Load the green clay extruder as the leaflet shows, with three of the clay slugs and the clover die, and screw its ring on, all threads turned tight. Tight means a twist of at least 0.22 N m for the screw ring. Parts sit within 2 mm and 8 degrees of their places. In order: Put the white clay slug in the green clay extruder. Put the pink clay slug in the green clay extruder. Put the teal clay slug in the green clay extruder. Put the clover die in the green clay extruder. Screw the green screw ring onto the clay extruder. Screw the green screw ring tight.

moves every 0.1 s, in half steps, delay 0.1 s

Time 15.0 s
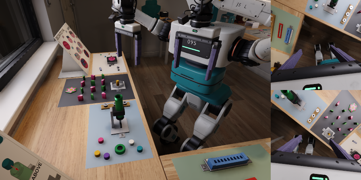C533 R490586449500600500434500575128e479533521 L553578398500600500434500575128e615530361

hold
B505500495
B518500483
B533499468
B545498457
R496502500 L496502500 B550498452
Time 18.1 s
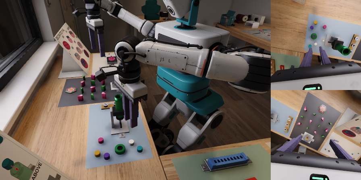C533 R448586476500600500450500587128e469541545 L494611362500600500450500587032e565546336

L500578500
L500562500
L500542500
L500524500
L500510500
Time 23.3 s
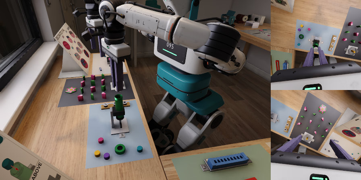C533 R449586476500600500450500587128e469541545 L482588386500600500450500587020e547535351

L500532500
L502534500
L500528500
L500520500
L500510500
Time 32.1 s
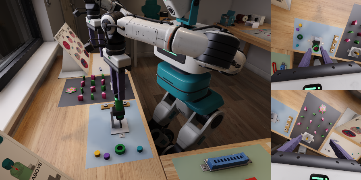C533 R449586477500600500450500587128e469541545 L483597386500600500450500587040e547538349

hold
hold
L502488498500500500492
L505476492
L519472468
L533476445
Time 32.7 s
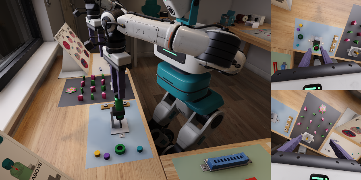C533 R449586477500600500450500587128e469541545 L483594386500600500450500587040e548538349

L544494428e557506461
L547518422e562516456
L544548428e558532457
L537570439e551536463
L532584449
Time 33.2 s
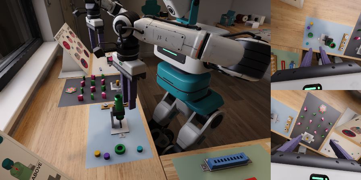C533 R449586476500600500450500587128e469541545 L494596367499600500450499587032e563541338

L525588460
L521588466
L518584472
L512572479
L509556487
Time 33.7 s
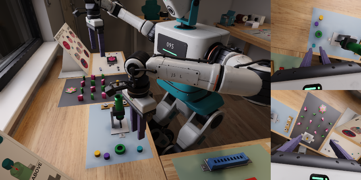C533 R449586476500600500450500587128e469541545 L501620356500600500450500587032e572553332

L505538493
L502522498
L498508498
L500502500
hold
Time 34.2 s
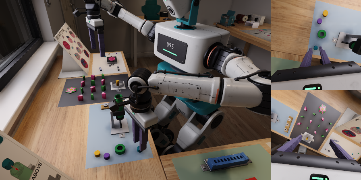C533 R449586477500600500450500587128e469541545 L502629354500600500450500587032e573557330

L500500500
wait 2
L500510500e502496500
L500522500
L500524500
L500520500
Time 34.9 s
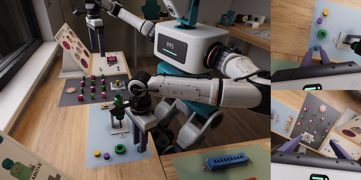C533 R449586476500600500450500587128e469541545 L502633354500600500450500587032e573557330

L500512500
hold
hold
hold
L500500500500500500486
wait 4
